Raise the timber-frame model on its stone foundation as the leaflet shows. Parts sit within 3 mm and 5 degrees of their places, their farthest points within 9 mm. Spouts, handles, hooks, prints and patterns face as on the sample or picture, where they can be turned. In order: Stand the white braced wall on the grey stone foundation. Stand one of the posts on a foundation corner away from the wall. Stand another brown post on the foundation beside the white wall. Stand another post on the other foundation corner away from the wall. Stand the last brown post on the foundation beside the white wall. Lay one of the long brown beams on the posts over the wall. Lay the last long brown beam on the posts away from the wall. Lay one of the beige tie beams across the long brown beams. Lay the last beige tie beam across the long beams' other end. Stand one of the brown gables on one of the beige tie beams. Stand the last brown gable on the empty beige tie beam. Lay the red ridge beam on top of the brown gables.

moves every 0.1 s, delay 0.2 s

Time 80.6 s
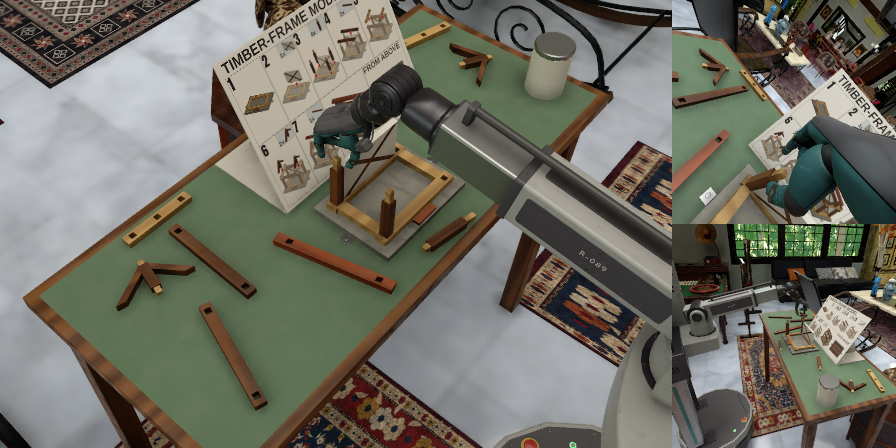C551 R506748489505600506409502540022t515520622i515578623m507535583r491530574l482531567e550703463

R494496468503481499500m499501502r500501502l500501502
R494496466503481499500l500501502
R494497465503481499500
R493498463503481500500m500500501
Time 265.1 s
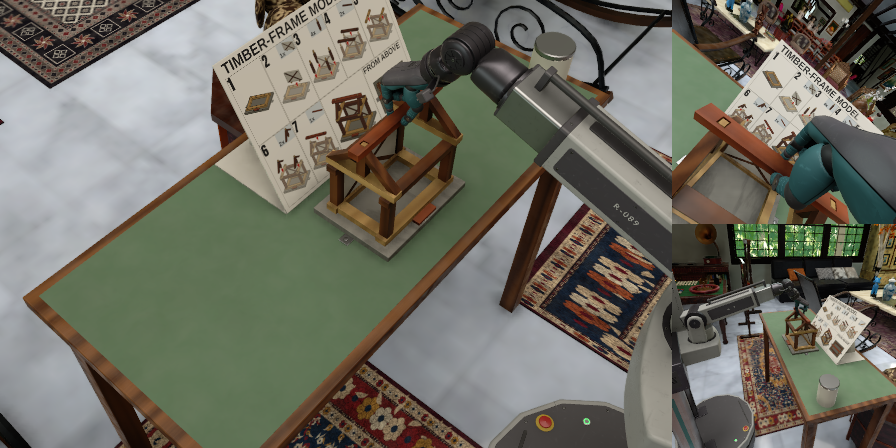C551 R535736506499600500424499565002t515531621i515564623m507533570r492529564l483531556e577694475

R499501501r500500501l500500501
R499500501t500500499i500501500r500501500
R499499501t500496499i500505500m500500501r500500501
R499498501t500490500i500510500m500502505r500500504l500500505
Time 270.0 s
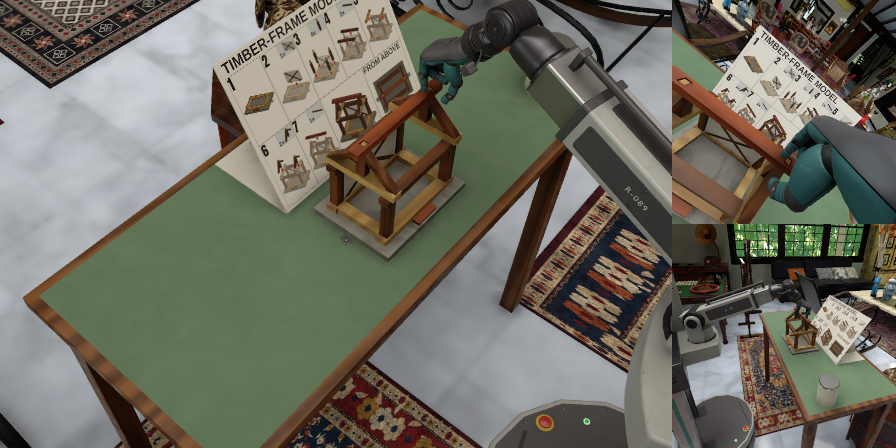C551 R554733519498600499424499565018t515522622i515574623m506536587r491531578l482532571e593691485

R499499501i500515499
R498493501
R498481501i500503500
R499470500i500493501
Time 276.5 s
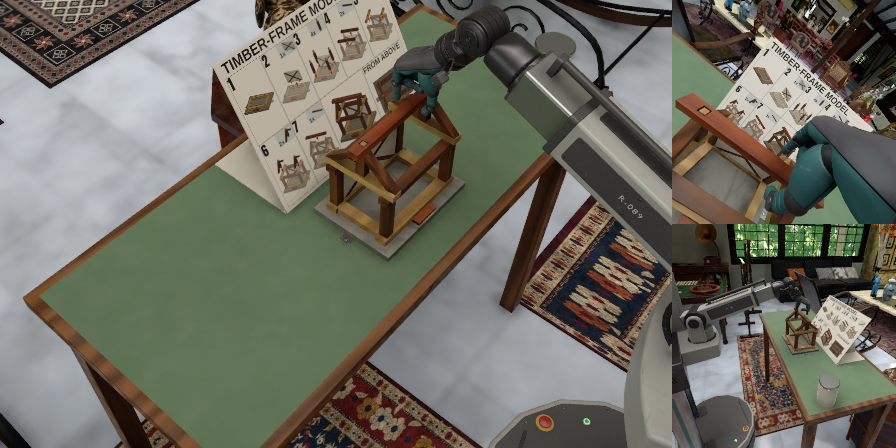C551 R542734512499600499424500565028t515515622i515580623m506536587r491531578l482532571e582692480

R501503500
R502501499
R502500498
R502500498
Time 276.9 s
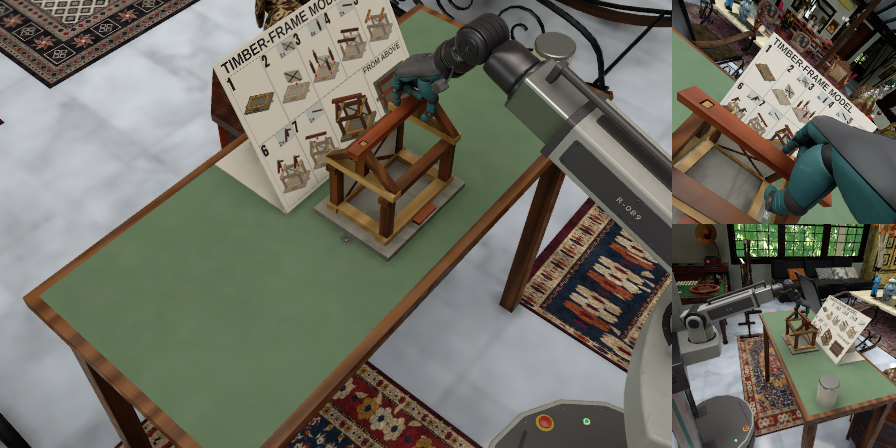C551 R542736511499600499424500565028t515515622i515580623m506536587r491531578l482532571e583694480

R502500499
R501500499
hold
Ri500499500
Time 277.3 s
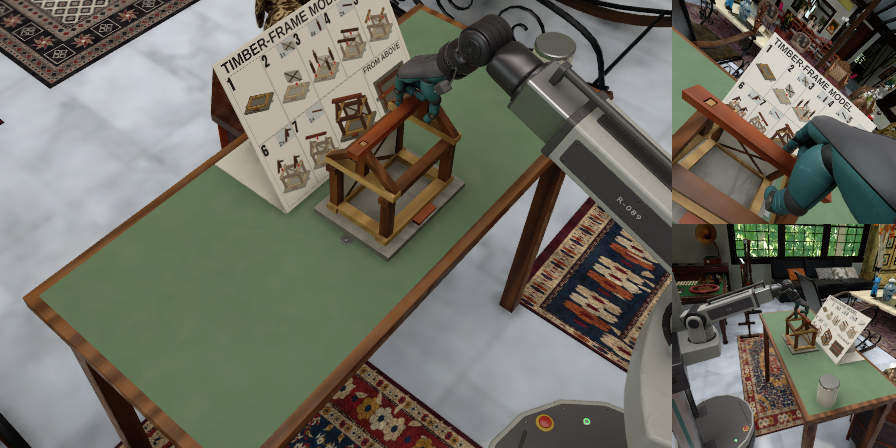C551 R543736511499600499424500565028t515515622i515581623m506536587r491531578l482532571e584694479

hold
Ri500498500
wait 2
R500500500i500498500
R501500500
hold
R501500500i500497500
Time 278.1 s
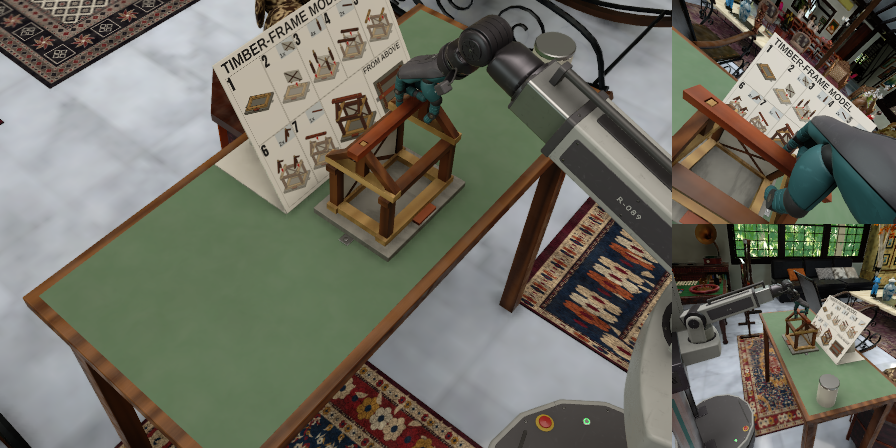C551 R543736510499600499424500565028t515516622i515581623m506536587r491531578l482532571e584694479

hold
hold
hold
hold
Ri500497500
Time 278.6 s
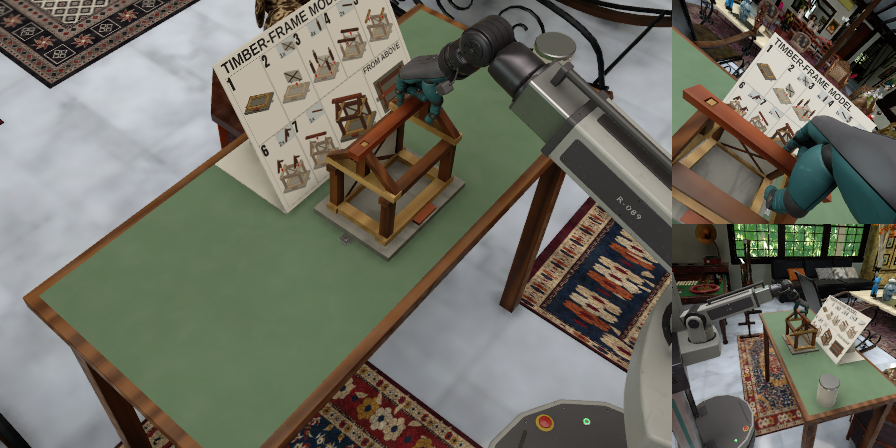C551 R544736510499600499424500565028t515516622i515580623m506536587r491531578l482532571e584694478

hold
hold
R500500500i499497500
hold
R500500499
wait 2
Ri501496500
R499501502
R497501503
R496500504
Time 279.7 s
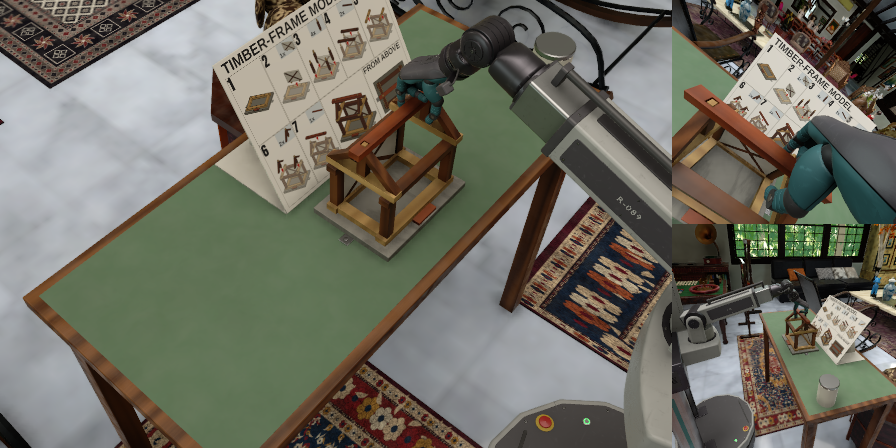C551 R544736510499600499424500565027t515516622i515580623m506536587r491531578l482532571e584694478

R496499504
R497496502i500502500
R498492501i500503500
R499486501
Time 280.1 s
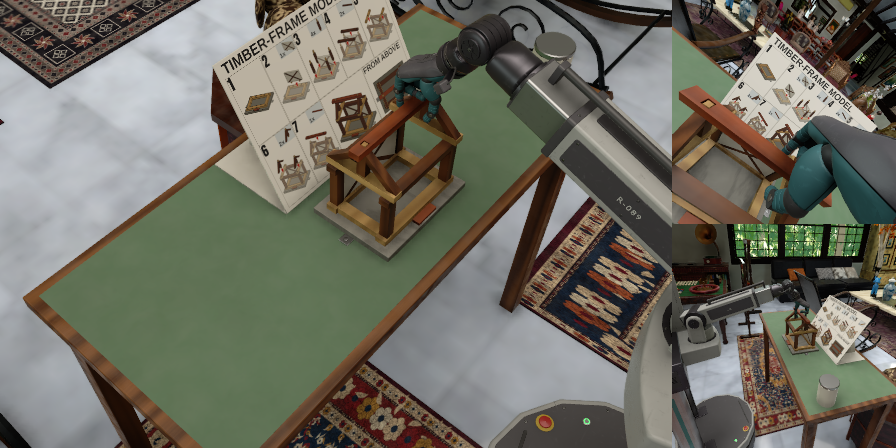C551 R543736511499600499424500565026t515516622i515577623m506536587r491531578l482532571e583693479

R500481501
R500474501
R499469500
R499468500
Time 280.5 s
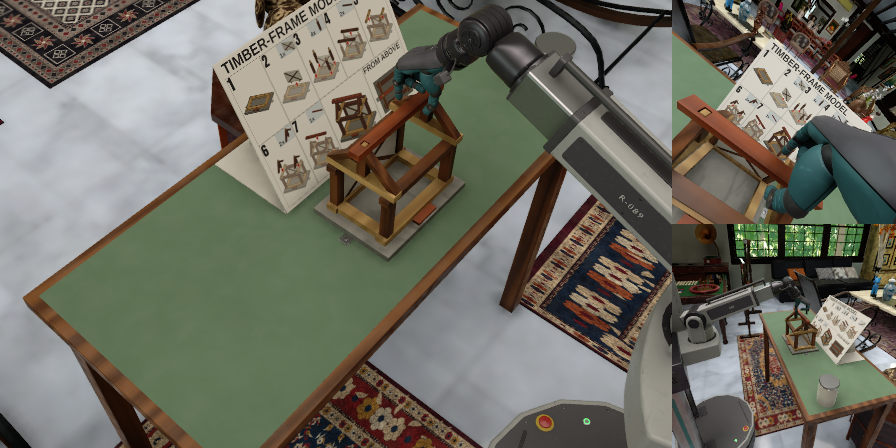C551 R542727511499600499424500565027t515516622i515580623m506536587r491531578l482532571e583686480

R499469501
R499476501
R499486501
R499494501
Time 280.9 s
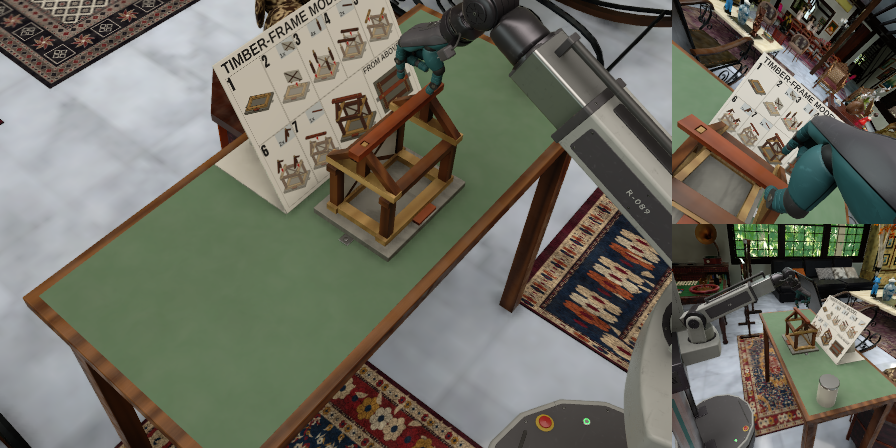C551 R542716511499600499424500565027t515516622i515580623m506536587r491531578l482532571e582676480

hold
hold
hold
hold
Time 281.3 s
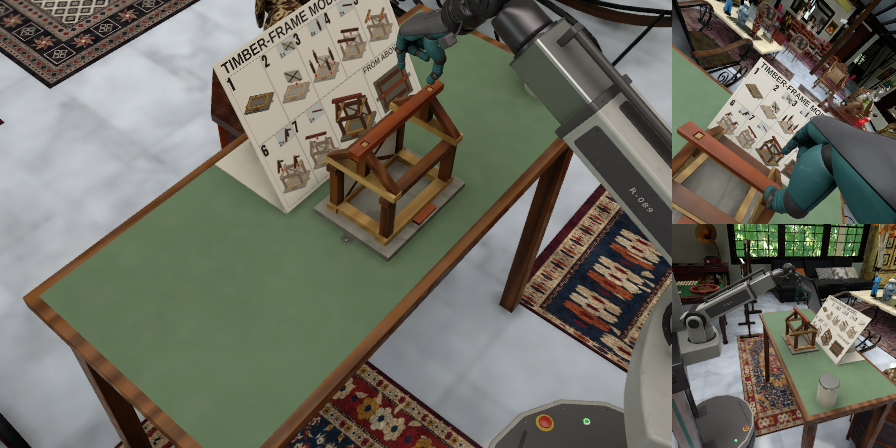C551 R542713511499600499424500565027t515516622i515580623m506536587r491531578l482532571e582674480

hold
hold
hold
hold
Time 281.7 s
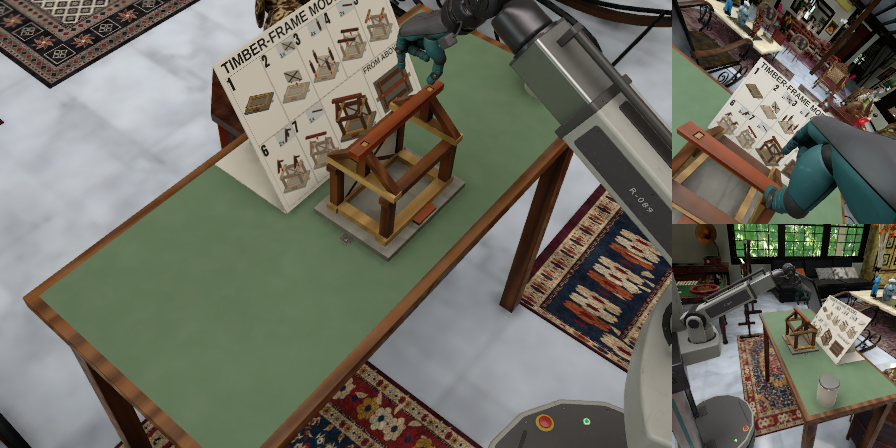C551 R542713511499600499424500565027t515516622i515580623m506536587r491531578l482532571e582674480

hold
hold
hold
hold
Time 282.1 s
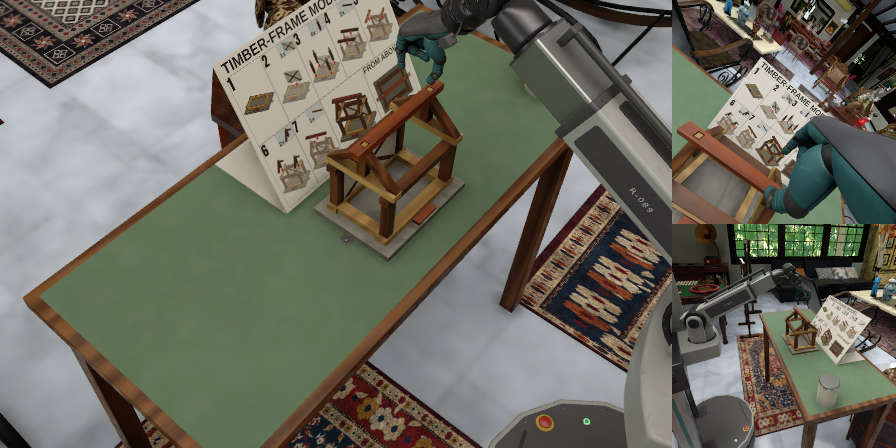C551 R542713511499600499424500565027t515516622i515580623m506536587r491531578l482532571e582674481

done
